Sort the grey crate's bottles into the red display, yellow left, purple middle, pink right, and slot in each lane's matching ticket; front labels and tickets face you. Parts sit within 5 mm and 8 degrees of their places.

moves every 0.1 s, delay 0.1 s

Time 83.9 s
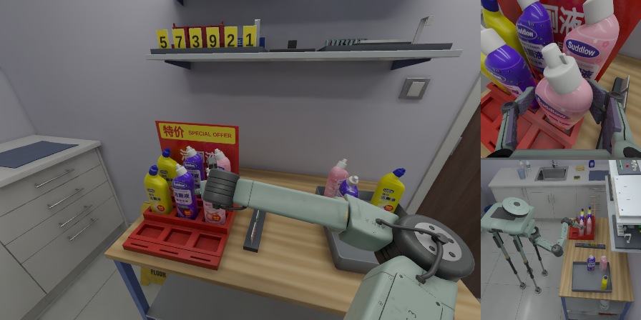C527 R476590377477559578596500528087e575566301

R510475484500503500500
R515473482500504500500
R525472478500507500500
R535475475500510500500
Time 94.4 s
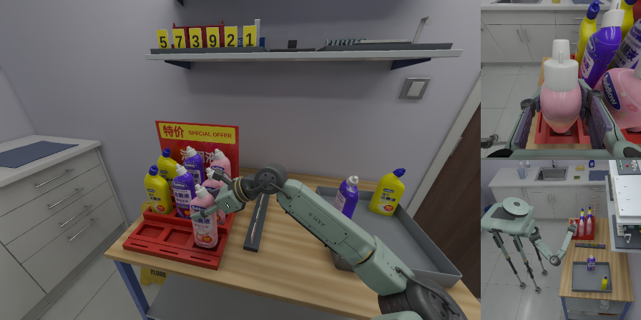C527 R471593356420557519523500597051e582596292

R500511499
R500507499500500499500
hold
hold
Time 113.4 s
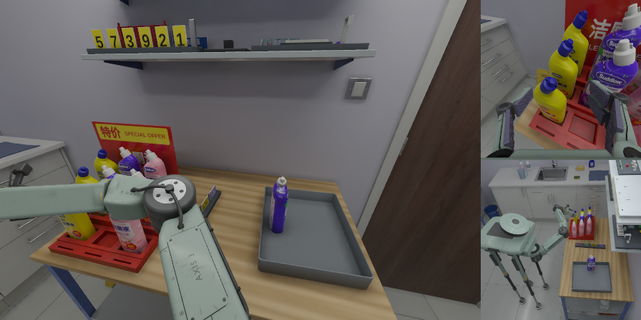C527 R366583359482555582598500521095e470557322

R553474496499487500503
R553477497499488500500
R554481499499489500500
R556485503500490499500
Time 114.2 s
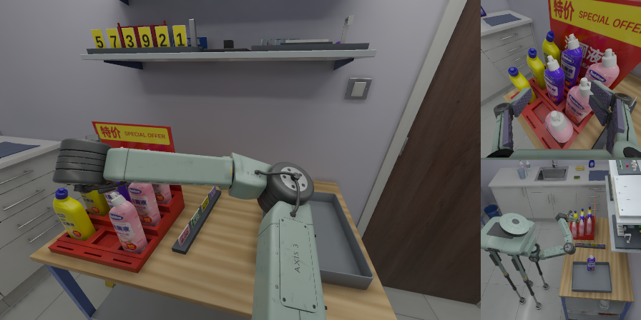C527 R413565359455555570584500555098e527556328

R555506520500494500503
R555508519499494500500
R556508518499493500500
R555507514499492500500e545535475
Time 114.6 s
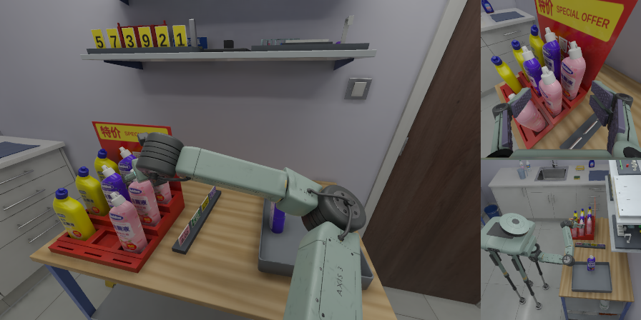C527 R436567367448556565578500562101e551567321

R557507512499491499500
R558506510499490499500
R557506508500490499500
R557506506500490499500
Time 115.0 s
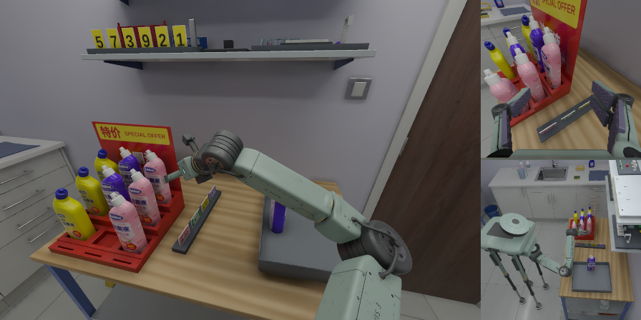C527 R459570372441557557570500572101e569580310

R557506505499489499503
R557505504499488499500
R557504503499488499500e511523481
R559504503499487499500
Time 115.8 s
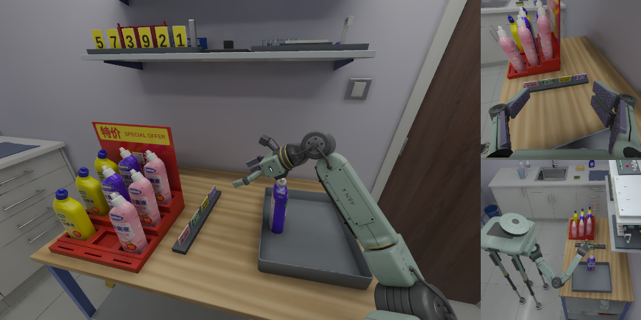C527 R506574375426558534541500591104e582598293

R556502503500483498500
R556500503499482498500
R554500503499481498500e496464512
R544499502499483498500e497458510
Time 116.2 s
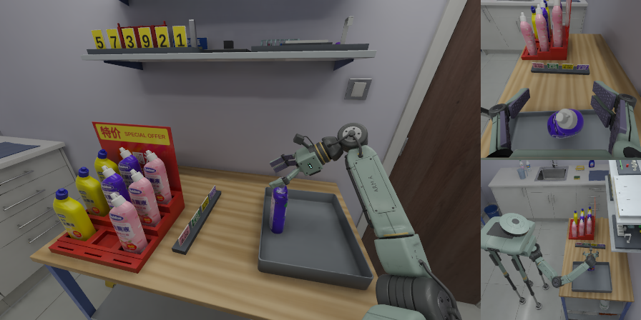C527 R531575377420558515518500598104e581593295

R535499501500487498500e496460508
R519499501e497476504
hold
hold
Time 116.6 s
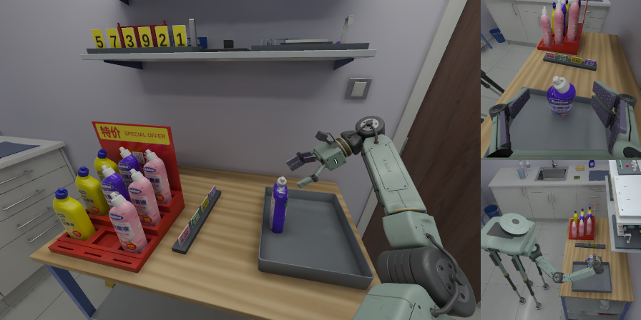C527 R545574377419559500499499600104e580579298

hold
R500500500
hold
hold
R500501501
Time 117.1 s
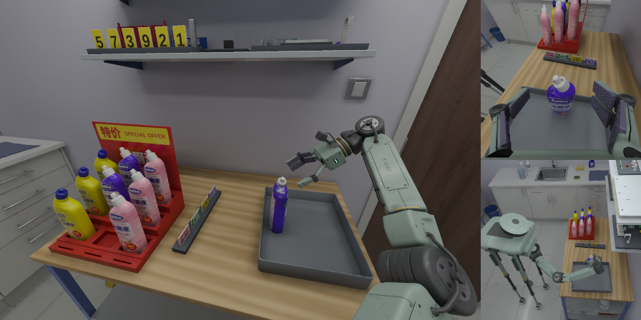C527 R545574377420560500500500600104e580578298

hold
hold
hold
R493513499e505505494
R486527499e510512489
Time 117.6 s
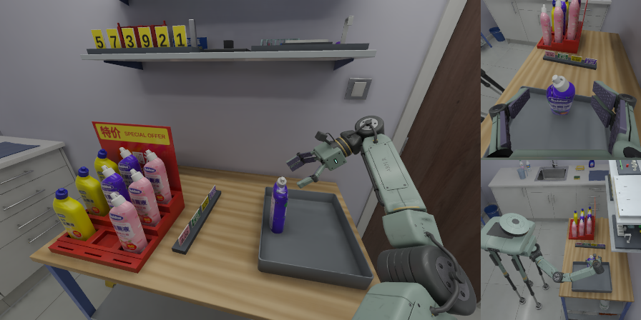C527 R545575377420560500500500600104e580578298

R482538499
R481540500500501500500
R483535500
R486528500
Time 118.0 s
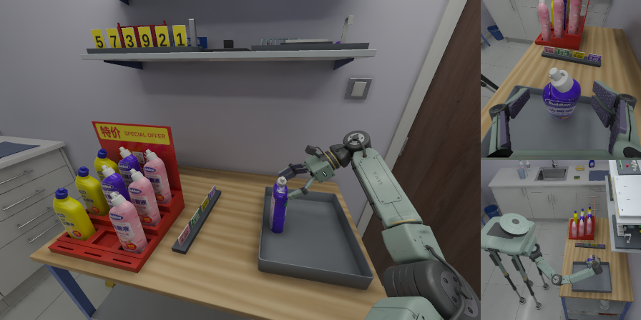C527 R539588377420560500500500600104e583586294

R490520500
R493515500
R496508500
hold
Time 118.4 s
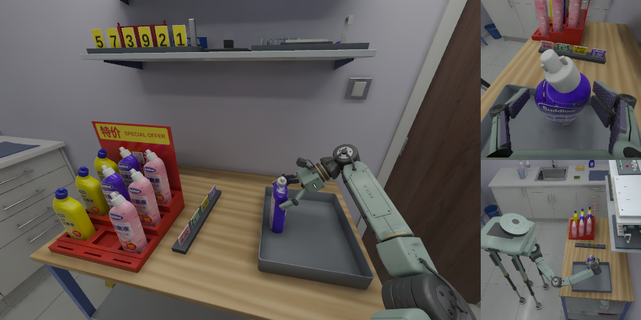C527 R534596377420560501501500600104e583592292

hold
R500500500500500500460
R500500500500500500460
R500500500500500500460
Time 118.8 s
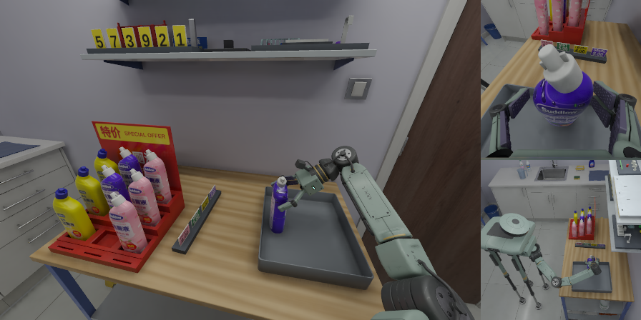C527 R533598377420560501501500600103e583593292

R500500500500500500461
hold
hold
hold
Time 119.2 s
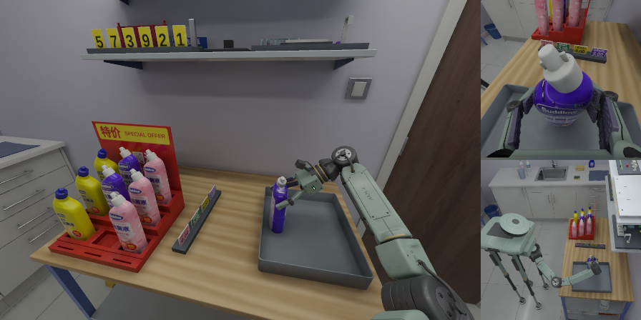C527 R533598377420560501501500600077e583593292

hold
R499498500
R496486498
R491472497500502500500
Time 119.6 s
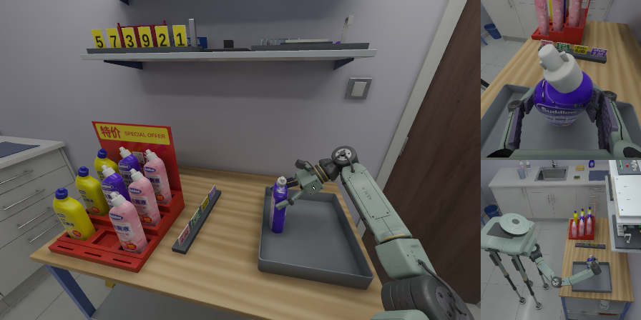C527 R533598377420560501501500600076e583593292

R486464495500503500500
R483465494500504500500
R479470493500504501500
R475470492501505501500
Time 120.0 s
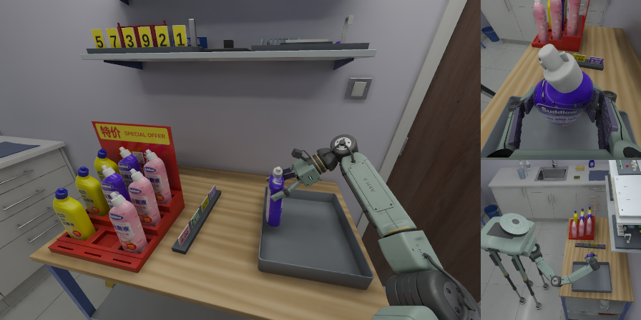C527 R528586375421561503504500600076e584588292

R467466490501506500500
R462464488500507500500
R458464487500508500500
R457464487500509501500
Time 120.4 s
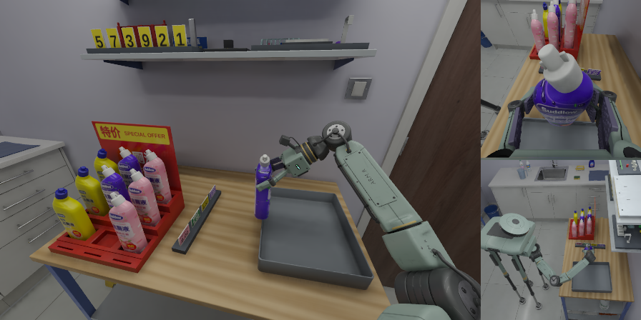C527 R515574372421561510513500599076e585582290

R458468489500508501500
R465474492500506501500
R479484495
R493493498
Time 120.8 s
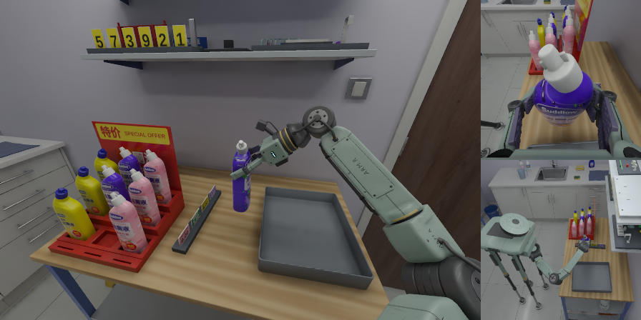C527 R498561367422560519524500597076e584574290

hold
hold
R485489498500502500500
R467479496500504499500
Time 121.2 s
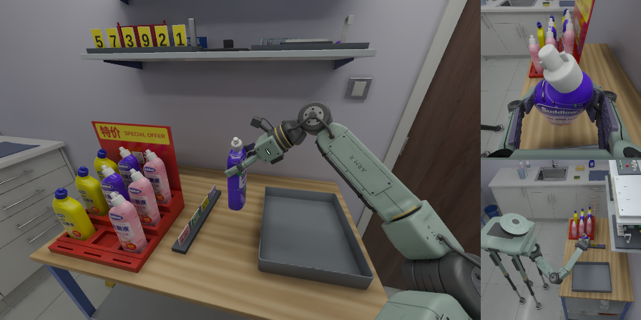C527 R496560366422560519524500597076e584573291

R452472494501504499500
R449471496501504500500
R449472498
R447473499500502500500
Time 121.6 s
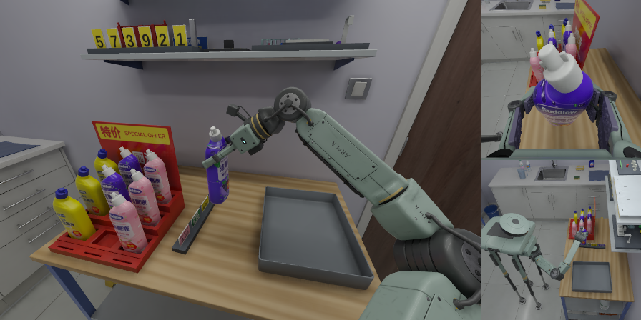C527 R482552365424561523529500596076e579563295

R446475501500502500500
R446476502
R446477503
R444476504e458481526
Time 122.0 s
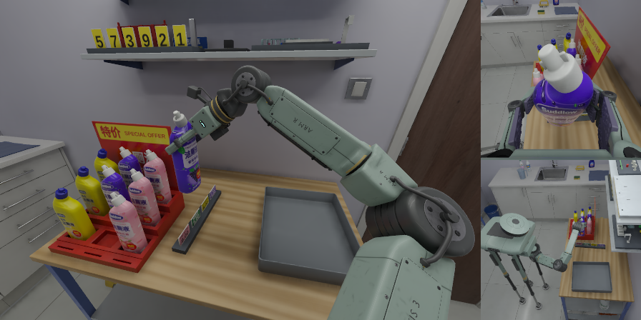C527 R458541365425561525531500595076e567550304

R445478506501499501500e453492531
R444479507e449496531
R445480508501499500500e446496527
R445480507501499500500e442496524
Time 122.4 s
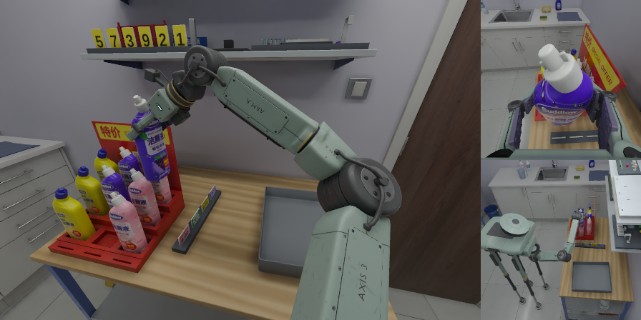C527 R434533367424560524530500595076e547544315

R444482506500499501500e440499521
R444483506500499501500e438497515
R442485506e436498510
R443487505e438495503
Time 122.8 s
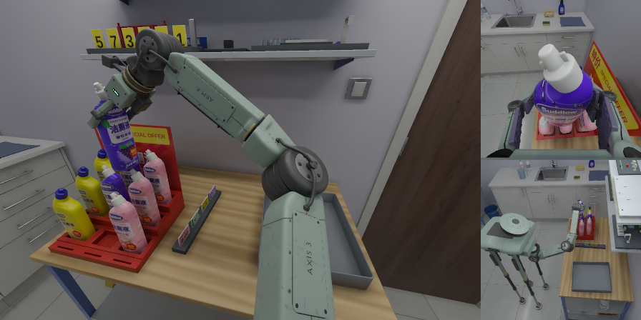C527 R411526370423561522528501596076e522543324

R442493503
R444501500501503500500
R455519492501507500500e471509501
R469535484501512500500e496518507
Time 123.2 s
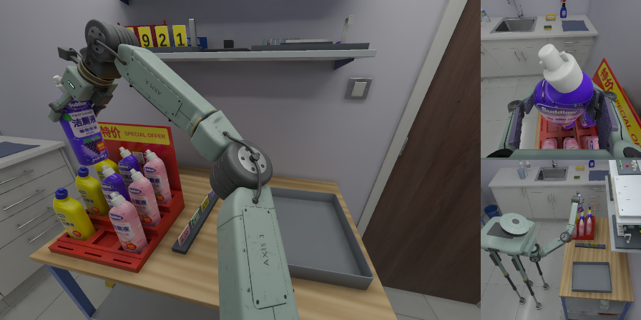C527 R387523371424561522529500596076e498540323

R486548478500516501500
R498551475500517500500
R505553473499518499500e518513507
R508548476499519499500e508513506
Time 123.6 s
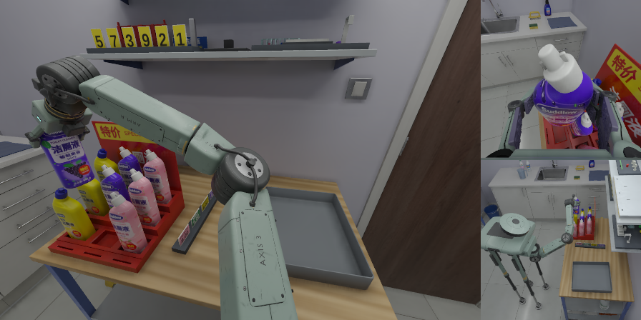C527 R379541363429559539548500588076e502545326

R508544480499520500500
R508538486500521500500e494504501
R507532490499521499500e484509502
R505528494499520499500e479507501
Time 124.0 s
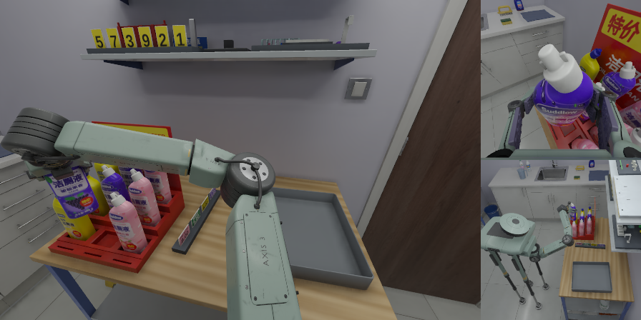C527 R381560355443559557570500571076e503549328

R504524498499521500500
R504520500500521500500
R504518503500521500500
R504516505500521499500
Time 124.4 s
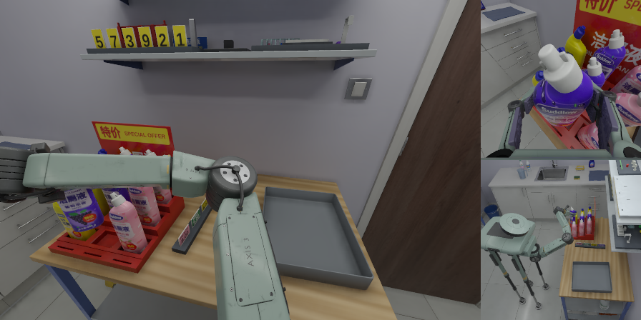C527 R383571353461560570588500548076e494551327

R503514506500521500500
R502513506500520500500
R503514506500520500500
R503515506500520500500e470501490
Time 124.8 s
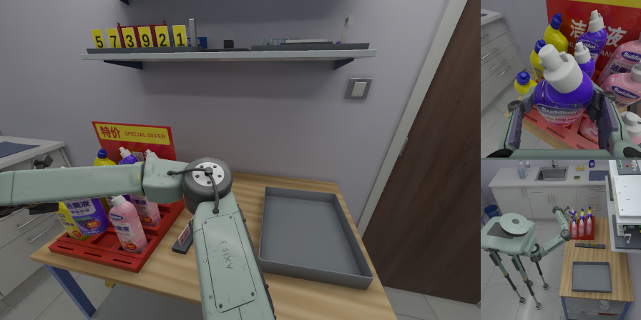C527 R384577356481560578597500523076e483551325

R502516506500520500500e470502489
R502515506500520500500
R502517505500517500500
R502516504500513500500
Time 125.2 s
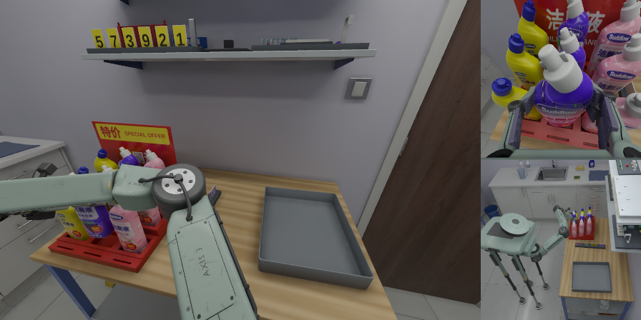C527 R385585359507560580600500491076e471552321

R502510502500507500500
hold
hold
hold
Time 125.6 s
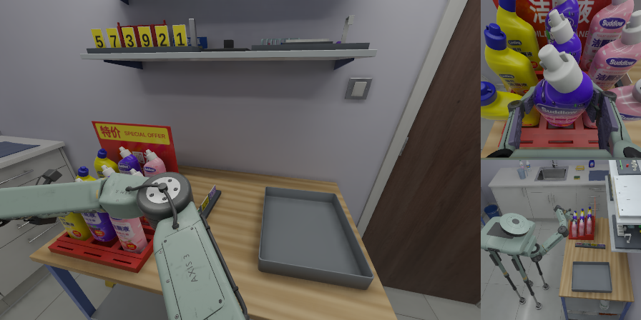C527 R386590360517560578598500479076e466556319

hold
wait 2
R499497499
hold
hold
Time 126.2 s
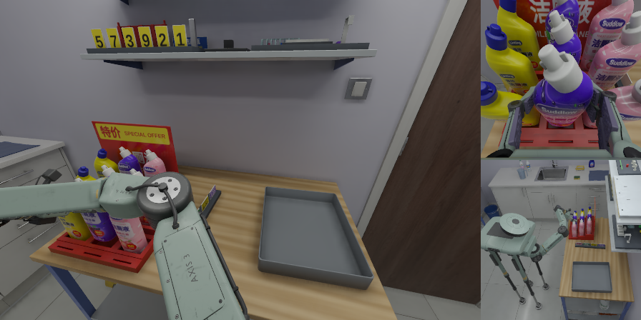C527 R386589360517560578598500479076e466555319

hold
R501504499
R501510499500499499500
R501513499
R500513499
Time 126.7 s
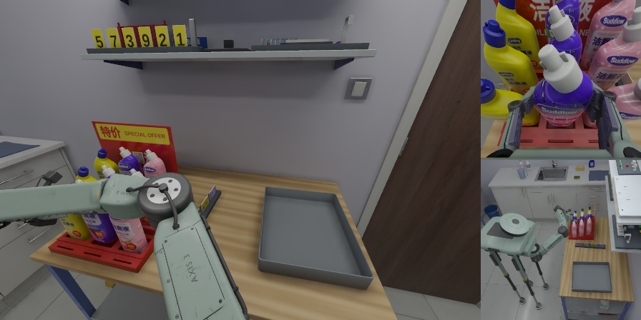C527 R386591360516560578598500480076e466556320

R500513499
R500512499
R500506499
R500501499
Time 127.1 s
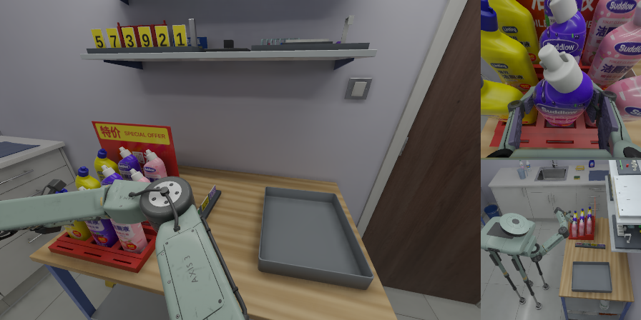C527 R386597360516560578598499480076e466559321

hold
hold
R500501500499500500513
hold
hold
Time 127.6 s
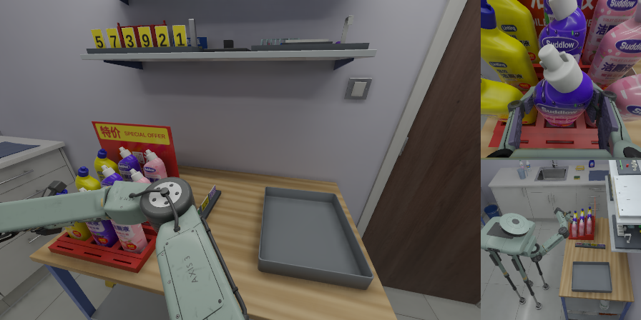C527 R386598360516560579598499480076e466559321

hold
hold
hold
R500494498
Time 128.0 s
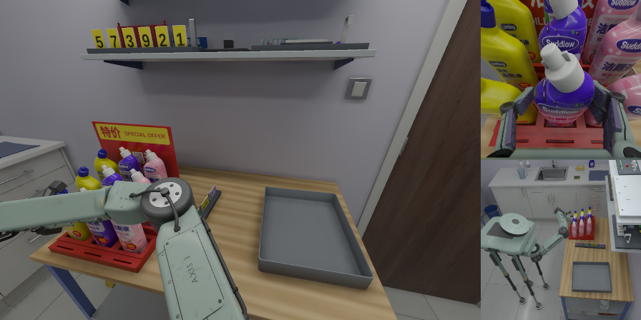C527 R386598360516560578598499480089e466560321

R499483494
R500472492500498500500
R501465494500497500500
R505461501499495500500
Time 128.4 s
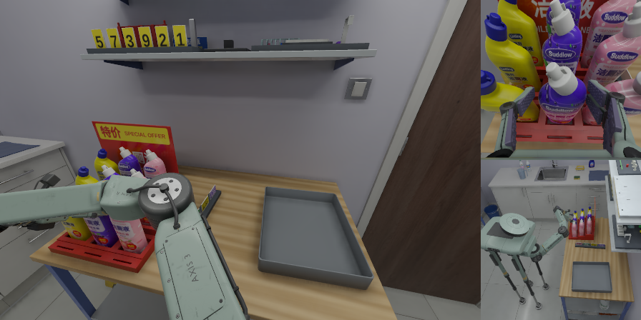C527 R386590358515560578598499482089e466556320

R509454508498493500500
R514451514498490500500
R519450519498488500500
R527457522497486500497
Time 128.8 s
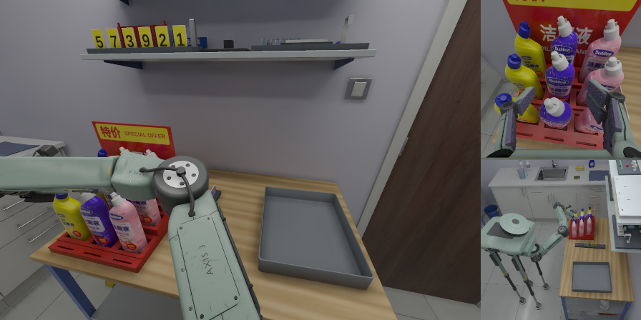C527 R390571361506562578600499493089e474547320

R535464522496484500500
R543473523496482500496
R547484523496481500500e566513514
R549493525496481500500e564528515
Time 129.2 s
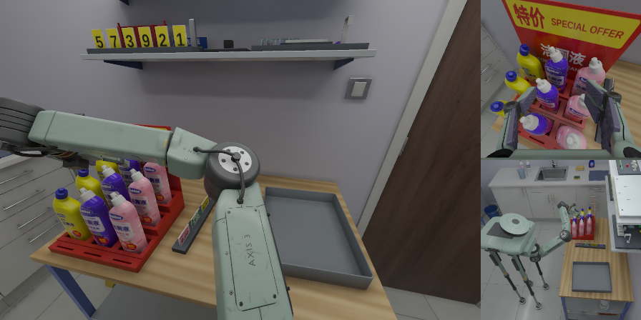C527 R405557371488566574599499517084e496541324

R550499527496481499500e561531511
R550503529496481499496e556528505
R549506528496482498500
R549508529496483498500
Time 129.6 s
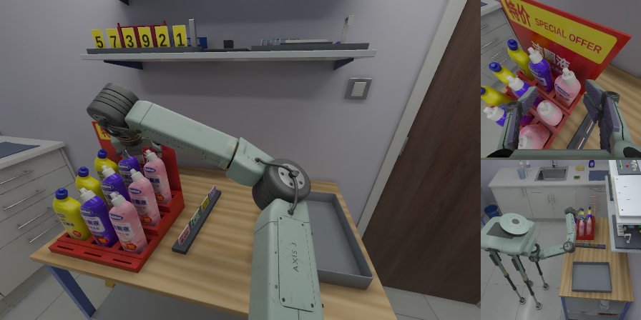C527 R425557381470570564590500543080e521552328

R548509530497483498500
R546512529497482498497
R547515530497482497500
R544519530497482497497
